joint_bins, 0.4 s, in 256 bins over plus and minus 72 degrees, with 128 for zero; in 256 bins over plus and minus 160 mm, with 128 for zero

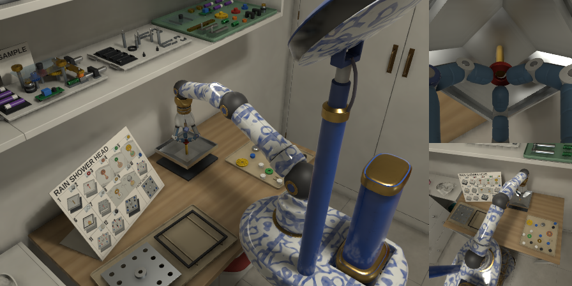R joints 10 63 -3 46 3 71 -31, 685 -120 120, 1 1 -100, 95 32 1, 16, tips 0 -17 132, 14 8 132, -14 8 132. Torso joints 578. Base. Camera -332 851 1118, 53 -61 -59, -76 -65 -2

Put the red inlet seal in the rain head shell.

128 132 128 128 128 125 128 31 128 128 129 128 129 129 127 129 129 128 128 128 128
